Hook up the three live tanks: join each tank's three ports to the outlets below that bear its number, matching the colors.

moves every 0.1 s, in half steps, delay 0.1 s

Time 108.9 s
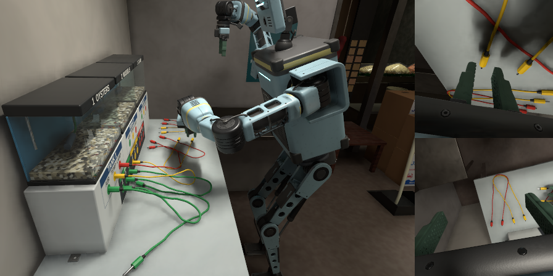C525 R520541595500600501507501400110e574502646 L482629526506587549401500512024e517584430

L502532517
L501520510
L500510507502500501497
Le498496499
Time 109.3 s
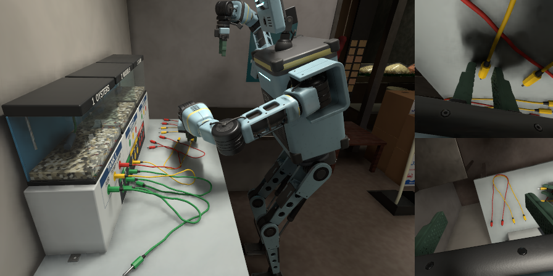C525 R520541595500600501507501400110e574502646 L483635529506587549401500512023e517588434

L500500500
hold
L500500500500500500480
L500500500
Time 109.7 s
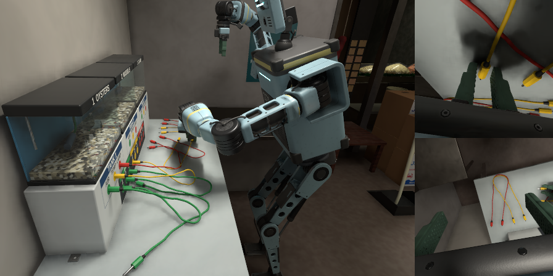C525 R520541595500600501507501400110e574502646 L483635529506586550401500512012e517587434

hold
hold
L499498497
L499484490
L495470481500496500500
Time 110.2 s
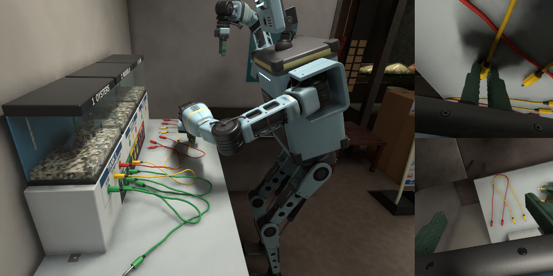C525 R520541595500600501507501400110e574502646 L483635529506586550401500512012e517587433

L487460470500486500500
L478458462500476500500
L471468462500468500500
L470482469498464499500
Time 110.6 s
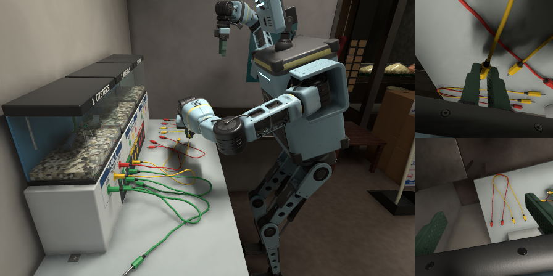C525 R520541595500600501507501400110e574502646 L479626522499586550400499499012e518584428

L469490470500462500500
L469490473500462500500
L469492470500462500500
L470492469499462502500
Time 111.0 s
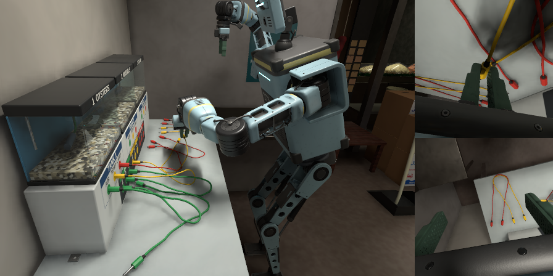C525 R520541595500600501507501400110e574502646 L471624515484587547406500467012e519582422

L470492469499462502500e505488484
L469490470500462500500
L470490469500462500500
L471492467500462500500
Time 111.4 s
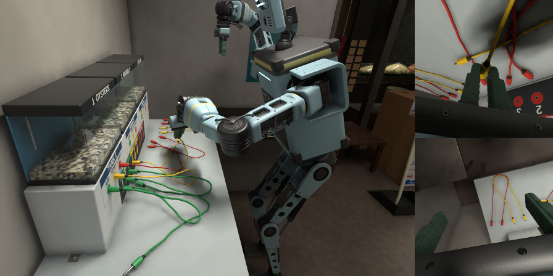C525 R520541595500600501507501400110e575502646 L465622509472586542417500444012e520580419

L471490470500462500500
L471490470500464500500
L470490469499462502500
L471490467499462502500
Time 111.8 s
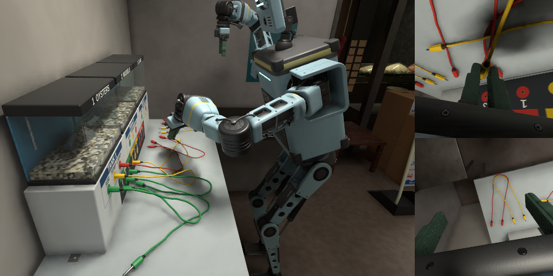C525 R520541595500600501507501400110e574502646 L459620502461586532436500423012e521580418

L472490468500462500500
L472490468500462500500
L472490468500462500500e492490507
L471492467500462500500e492488507
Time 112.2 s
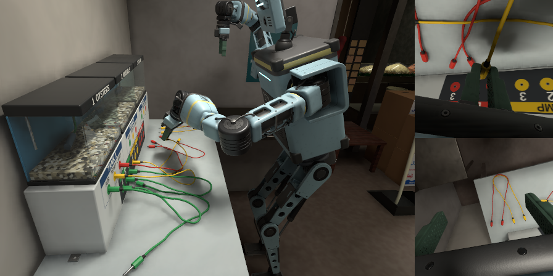C525 R520541595500600501507501400110e574502646 L453618495454586520461500408012e520579419

L471496467498462499500
L471498467497464501500
L472502468499464502500
L471510470500466500500
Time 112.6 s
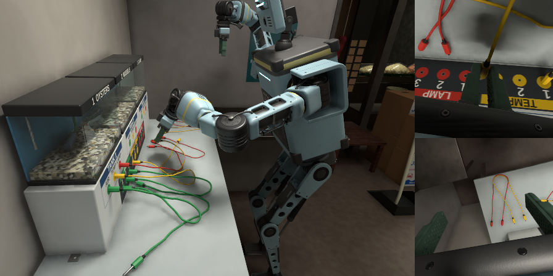C525 R520541595500600501507501400110e574502646 L445617487450586504492500400012e518578422

L470528476500474500500
L470544485499484502500
L475548490500492500500
L482540494
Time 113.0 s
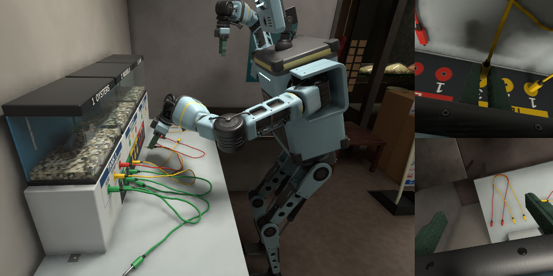C525 R520541595500600501507501400110e574502646 L440624483450587497506500400012e517580425

L491520499
L497506501499500502500
hold
hold
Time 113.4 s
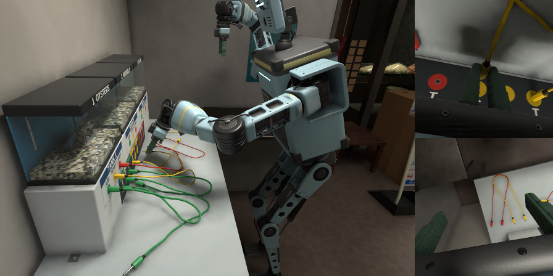C525 R520541595500600501507501400110e574502646 L438628482450586496507500400012e517582427

L494494499501500498500
L485488498
L482488499
L482494499
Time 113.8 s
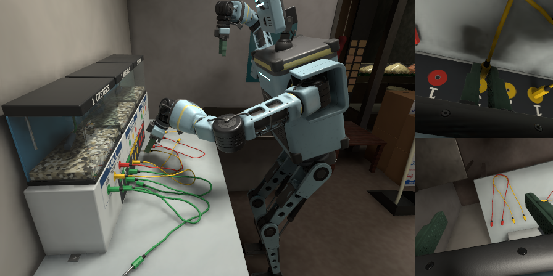C525 R520541595500600501507501400110e574502646 L436626482450587497507500400012e517582428

L482496499
L485498498
L485500498
L484500500
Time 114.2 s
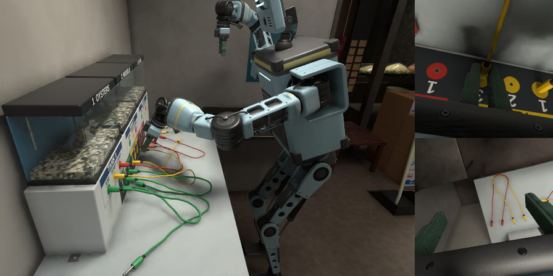C525 R520541595500600501507501400110e574502646 L432626482450587497507500400012e516581430

L480500498
L478500499e493490512
L473500498e492490514
L473500498e494494515
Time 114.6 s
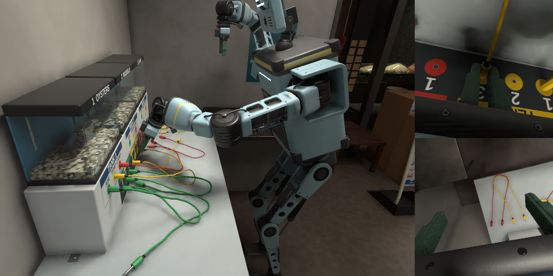C525 R521541595500600501507501400110e574502646 L430626482452588497507500400012e514579432

L474500497e497498510
L476500498e498498503
L489500498
L501500498
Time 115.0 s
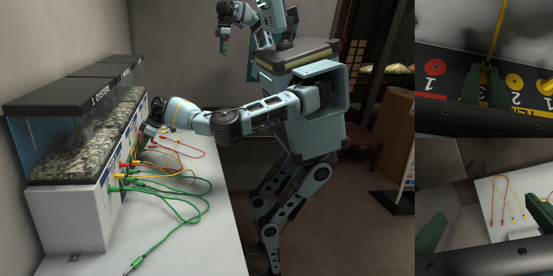C525 R521541595500600501507501400110e575502646 L430626482453588496507500400012e514579434

L503500499
hold
L502500501
hold
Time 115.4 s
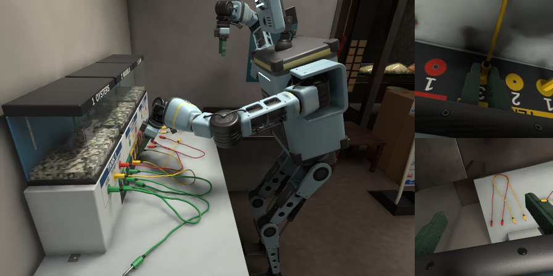C525 R520541595500600501506501400110e574502646 L430626482450587497507500400012e514579432

L502500501500500500515
L500500500
L500496500
L506484501
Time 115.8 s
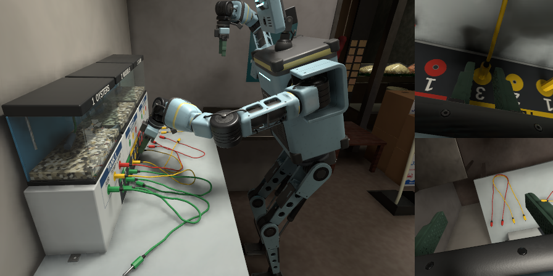C525 R520541595500600501507501400110e574502646 L430626482451587497507500400027e515579432

L516468500500500500503
L528442500
L536420502500500500506
L538408501501500498500e499458474
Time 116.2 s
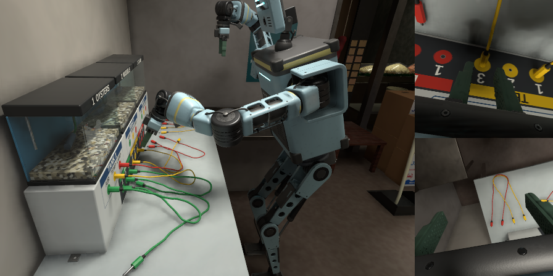C525 R520541595500600501507501400110e574502646 L434616482450587497507500400035e515577429

L542404499500500496510e498452476
L551410488500504493500e505458471
L561418478500508488510e512462463
L570424467501510482500
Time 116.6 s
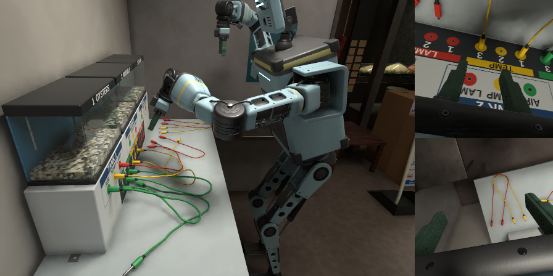C525 R520541595500600501507501400110e574502646 L445596480453588498504500400053e515568422

L575434462500512479510
L577434459500514479500
L579436460500514479511e526444451
L580434458499514478500e533420447
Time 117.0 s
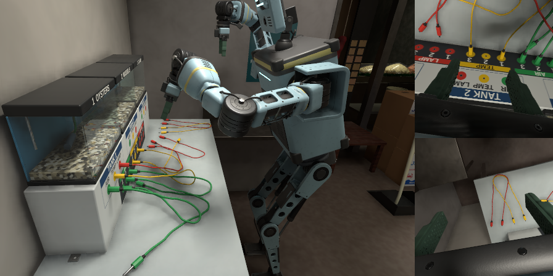C525 R520541595500600501506501400110e574502646 L463579471467594502493500400077e521557410

L580434458499512478510e540414451
L580432458499512478500e547414455
L578432457499514478510e549418463
L578432457499514478500e555422465
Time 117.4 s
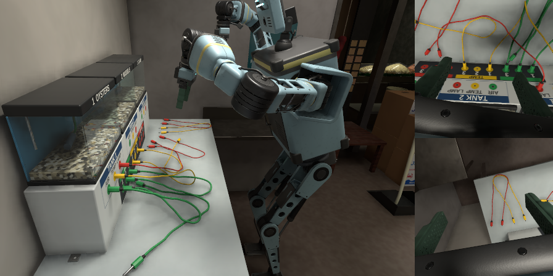C525 R520541595500600501506501400110e574502646 L479567463480598503485500401094e528544402

Re500500500 L577434459498514480509e555424472
L576436461496512479500e556430479
L569438464497510482504e553438484
L554454471496508486500e538460490
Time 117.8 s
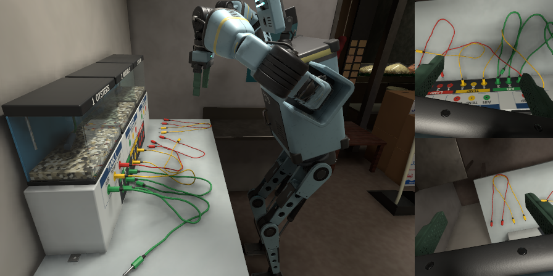C525 R520541595500600501507501400110e574502646 L497551453496600501474500403110e543525395

L534468481498506492500
L517486491499504495500
hold
L500500500
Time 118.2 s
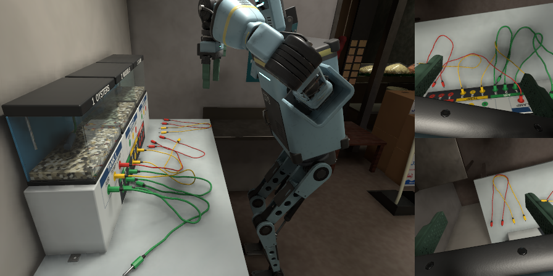C525 R520541595500600501507501400110e574502646 L502547450500600500471500404110e546522394

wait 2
B500503500
B500508500
B500513500
B500518500
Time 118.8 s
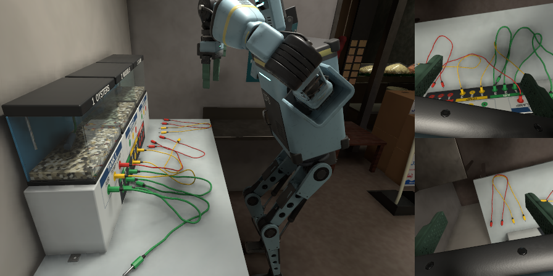C525 R520541594500600501506501400110e575502645 L502547449500600500471500404110e546522392

B500523500
B500527500
B500531500
B500533500
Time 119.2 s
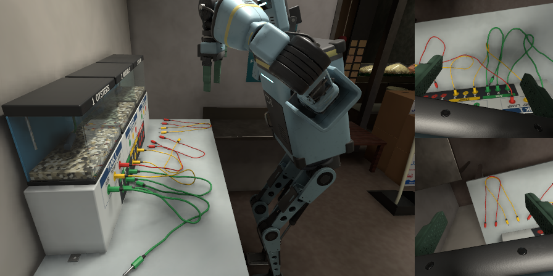C525 R521541584500600501507501400110e575502635 L502547440500600500471500404110e546522383

B500535500
B500536500
B500536500
B501535500
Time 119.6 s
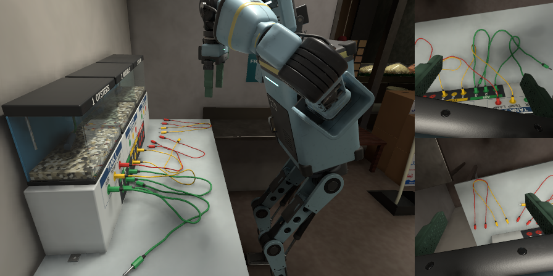C525 R522541568500600501507501400110e576502620 L503547424500600500471500404110e547522368

B501533500
B500531500
L499500502 B500528500
B500524500
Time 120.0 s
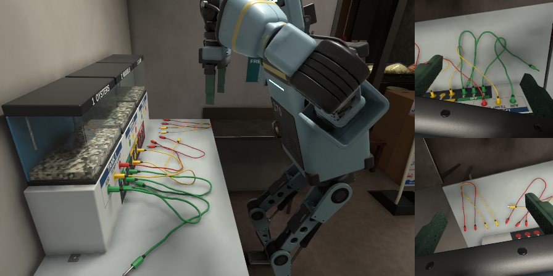C525 R523541552500600501507501400110e577502602 L504547408500600500471500404110e548522350

B500520500
B500516500
B500511500
hold
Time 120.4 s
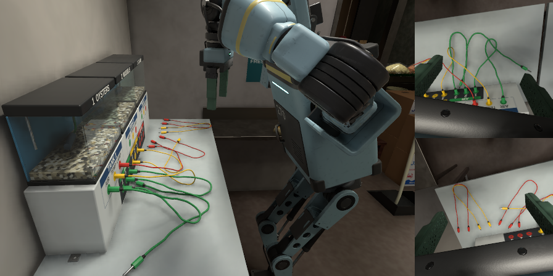C525 R523541544500600501507501400110e577502596 L505547400500600500471500404110e549522344

hold
hold
hold
hold
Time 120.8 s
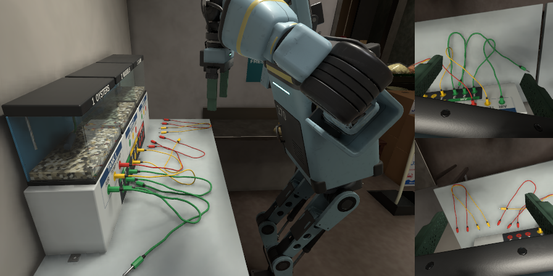C525 R523541544500600501507501400110e577502595 L505547399500600500471500404110e549522343

hold
hold
hold
hold
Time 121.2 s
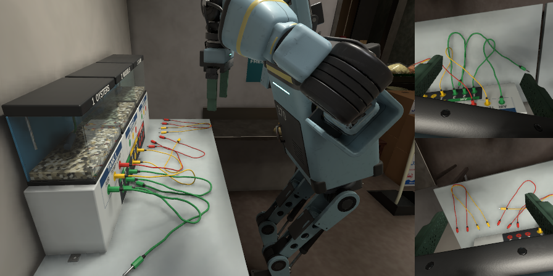C525 R523541543500600501507501400110e577502595 L505547399500600500471500404110e549522343

hold
R499500497497502501500
R498502492493508500500
R497504489488512500500
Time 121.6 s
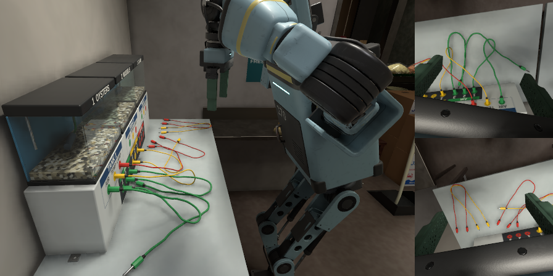C525 R523541543500600499505499400110e577502595 L505547399500600500471500404110e549522342

R496506486484516500500e507510508
R495504481477520500500e510512510
R492502477472524500500e509514512
R490500473469528498500e510518515
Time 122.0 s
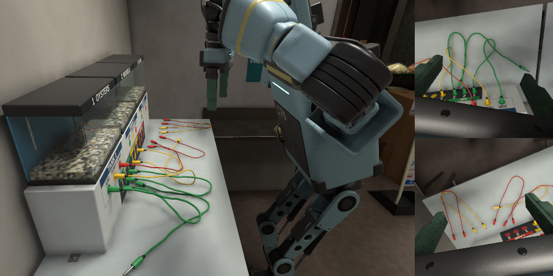C525 R522542539499599485492485401110e579504597 L505547399500600500471500404110e549522342

R486500469465532496500e509522517
R483494465459538495500e509526517
R482488464456542493500e511528520
R479482465451544488500e510532519
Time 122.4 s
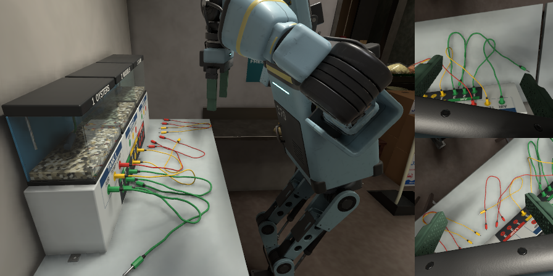C525 R519541531493589455463456418110e581510601 L505547399500600500471500404110e549522342

R473476466446548482500e509536521
R468468468441550478500e508540523
R463458472437550473500e507538520
R457456478434552466500
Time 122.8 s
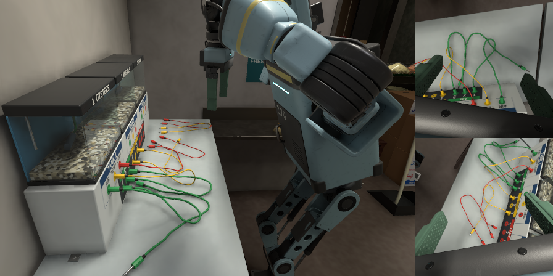C525 R513535524485569429434439455110e583516605 L505547399500600500471500404110e549522342

R452450486430552462500
R446446497425550454500
R439448509421548450500
R432450521419546444500
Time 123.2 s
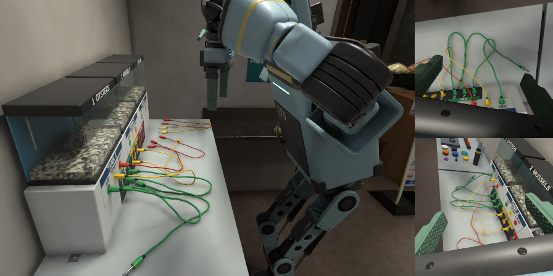C525 R500523522466525409410464523110e583529610 L505547399500600500471500404110e549522342

R430456533415542439500
R424468544412540436500
R420484551410536432500e487550511
R419500557411530430500e481554510
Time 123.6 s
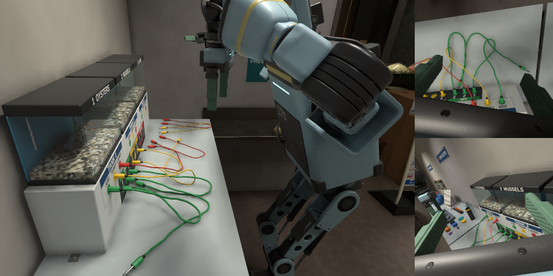C525 R486516529446493416418525551110e582536612 L505547399500600500471500404110e549522342

R418518559409528426500e475556507
R421538556409526426500
R424558551409526426500
R429578542411524426500
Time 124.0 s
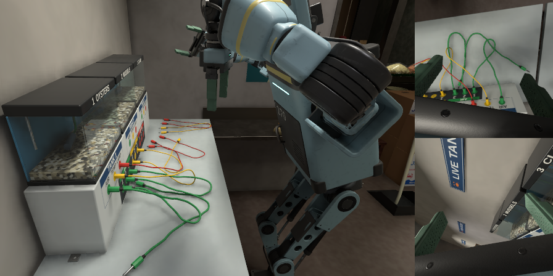C525 R469521542422480440460589522110e577548614 L505547399500600500471500404110e549522343

R437596533415524428500e464542498
R446610522417524427500e463538492
R459614511423526430500e463534492
R472626500428526428500e462532490
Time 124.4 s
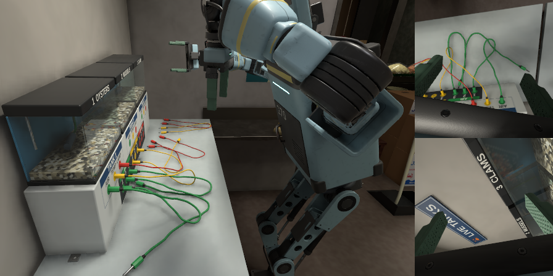C525 R456542548407498464513592462110e569557613 L505547399500600500471500404110e549522343

R486620492437528433500e461528487
R497614489443530435500e459522483
R505612487450532439500e459522483
R512600486459534444500e461516484
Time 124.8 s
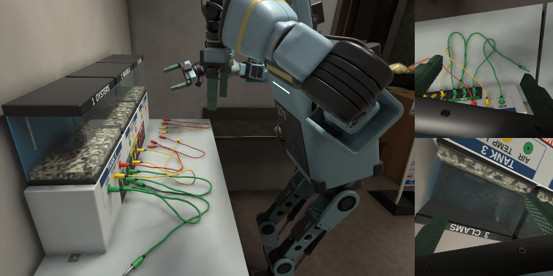C525 R453568546408532477537549421110e561563610 L505547399500600500471500404110e549522342

R520584489465534448500e464508486
R526570492471536453500e465508484
R525562496478536457500e465508484
R523546500483534462500e470502487
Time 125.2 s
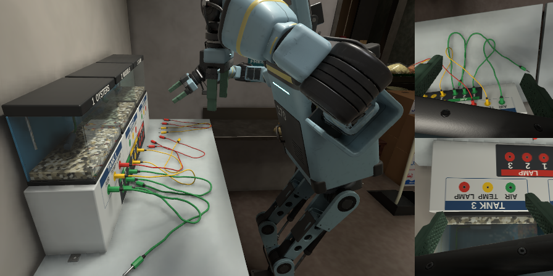C525 R457586544421560488526514404110e553566607 L505547399500600500471500404110e549522342

R524538502487534467500e471500486
R524526507490532473500e474498485
R522520506492528477500e477500487
R521516508496526479500e479498488
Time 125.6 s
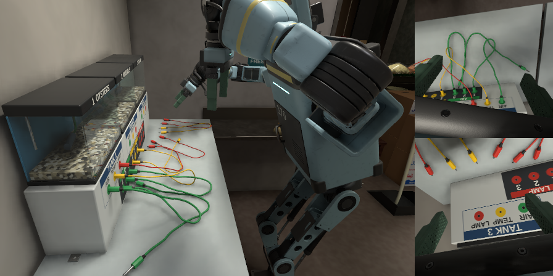C525 R462594545436577499503501400110e547566604 L505547399500600500471500404110e549522343

R517508507497524482500e481496489
R517508507497522485500e484496491
R515506506500518488500e486496492
R511502504501514491500
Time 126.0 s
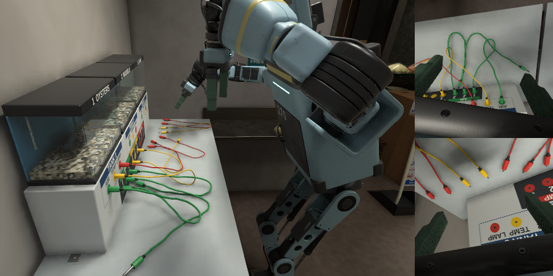C525 R466596546447584507485499401110e543566602 L505547399500600500471500404110e549522342

R507500504500512493500
R505500503500508496500
hold
hold
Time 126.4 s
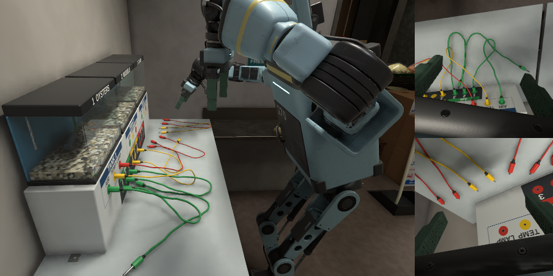C525 R467596547451587511478500403110e541565601 L505547399500600500471500404110e549522342

R501500498500500500494
R495504488500502500500
R490508473500506500487
R483514453500508500500
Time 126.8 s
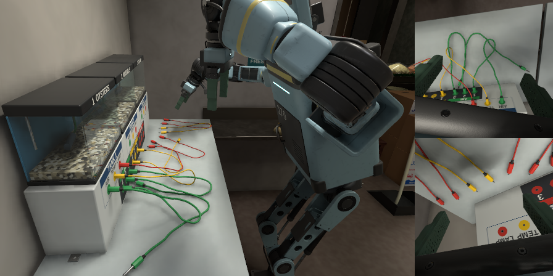C525 R467597544452587512476500403091e538567598 L505547399500600500471500404110e549522342

R475520435500510500483
R472524424500514500500e431518435
R470524416500516500481e430516425
R468522415502514501500e436518419
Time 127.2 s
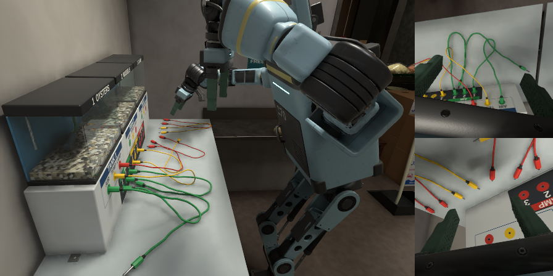C525 R461601531453587516468500405067e528570589 L505547399500600500471500404110e549522342

R468524415502514501482e442518416
R471526414500514500500e449516413
R470526416500514500483e456514412
R470526425499512502500
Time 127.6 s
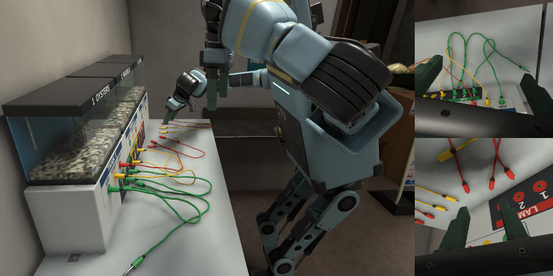C525 R455606512455587521457500410035e515574571 L505547399500600500471500404110e549522343

R471532437500512500500
R475530463
R482528487
R492518502499500502500
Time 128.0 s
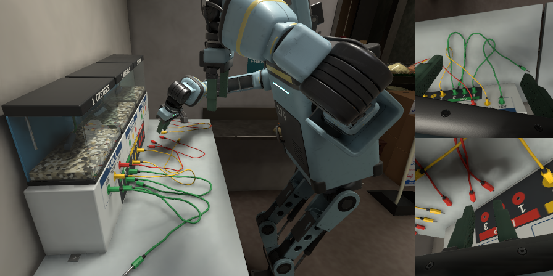C525 R449613501457587525451500413027e509576555 L505547399500600500471500404110e549522343

hold
R500500500
hold
hold
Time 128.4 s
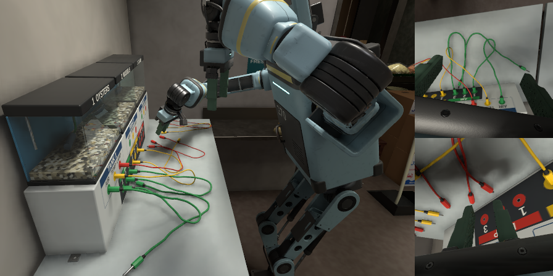C525 R448614501456587524451500413027e509577555 L505547399500600500471500404110e549522343

hold
R499500502500494500500
R497502505500488500500
R495506509500480500500
R494508510500472500500
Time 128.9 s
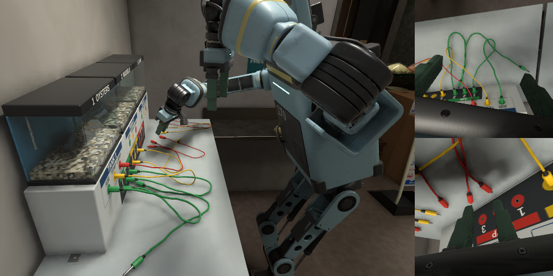C525 R448615501455587521457500410027e510578558 L505547399500600500471500404110e549522342

R493510512500468500500
R494510515500466500500e515494539
R494510515500464500500
R493508512498464499500
